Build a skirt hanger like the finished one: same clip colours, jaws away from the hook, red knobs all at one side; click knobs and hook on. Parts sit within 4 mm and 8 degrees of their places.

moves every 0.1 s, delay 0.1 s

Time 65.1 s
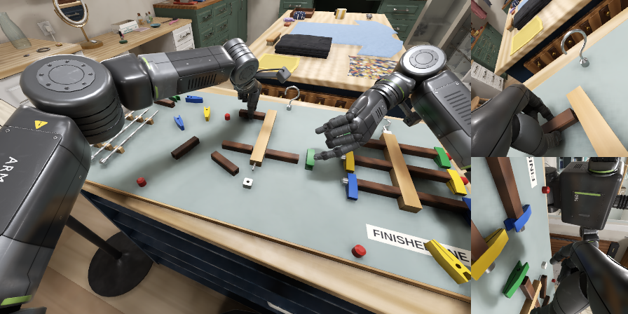C546 R548577335427565523469500405053t515500624i515593625m506543574r490541566l478539560e606568279 L512591387500600500471500404007t515470624i516441625m507455563r490458556l478458551e444536312

L499499499
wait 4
L498499498
hold
hold
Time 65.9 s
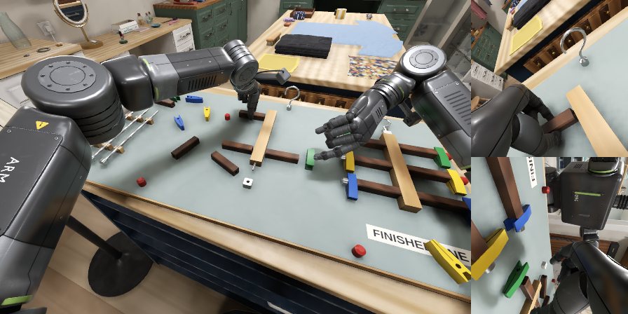C546 R548577335427565523469500405053t515500624i515593625m506543574r490541566l478539560e606568279 L512591387500600500471500404007t515470624i516441625m507455563r490458556l478458551e444536312

hold
R502497499499508498500t500503500i500497500 L499499499499500499500t501486496i502513496r500499500
R506496500498516496500t500508500i500491500 Lt501495499i501504499r500499500
R509495500497525493500t500512500i500488500 L498499499499500498500t500501500i500499500r500501500e500500500
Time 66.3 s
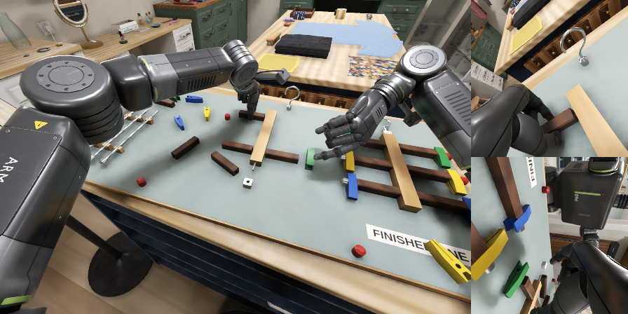C546 R548577335428565525466500406052t515501624i515593625m506543574r490541566l478539560e607569278 L512591386500600500471500404007t515470624i516440625m507455563r490458556l478458551e443536312

R510495500495530492500t500511500i500488500 L498499499500500498500i500499500r500501500
R510494500494533492500t500511500i500489500e525492475 L498499499500500498500t500502500i500499500
R509494501493534492500t500508500i500495500 L499498499500500498500t500502500i500498500
R508494501492535493500t500502500i500496500 L499489499t500506500i499493500m500500502r500500501l500501501
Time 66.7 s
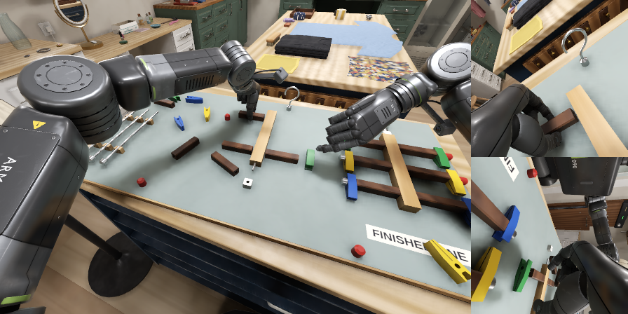C546 R553576336449574544434499425032t515514625i515578625m506543574r490541566l478539560e616568270 L511591387502600499471500404010t515472624i516438626m507455563r490458556l478458551e442536312

R507494501491535494500t500502500 L498480497500501499500t500511500i499488500m500499504r500502503
R508494502491534496500i500497500 L494473487500504500500t500508500m500501505r500501506l501502505
R508494503490535497500t500507499i500491499m500500499r500500498l501501498 L488473472500509501500t500504500m499502507r500501504l500501503
R507495503489535498500t500502500i500498500m500500501r500499500l501500500e507485491 L482477455500513501500m499502507r500500503l501501506e456479489
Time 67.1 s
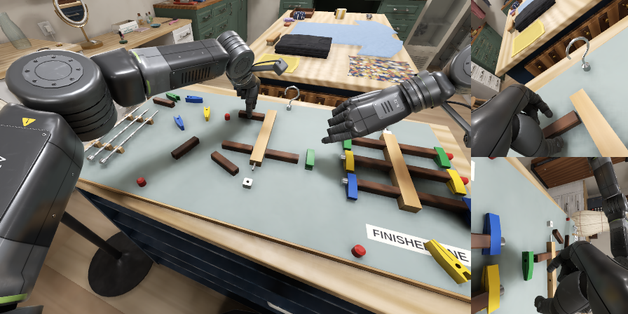C546 R557575337479583552407500463026t515518625i515574625m506543574r490541566l478539560e622563262 L511586385503600499470500405025t515481624i515428626m507454567r490460559l478459553e440533311

R507495503489535498500i500502500m500500501e504490495 L476484442500515501500r500500502e446481484
R508494503489535500500m500500501r500500501e503486497 L473490434500516501500l501501504e443486481
R508495504489534501500t500499500e502487499 L474494433500516501500r500500502e446492480
R510495505490535503500 L475497436500515501500m500500501r500500502e452497479
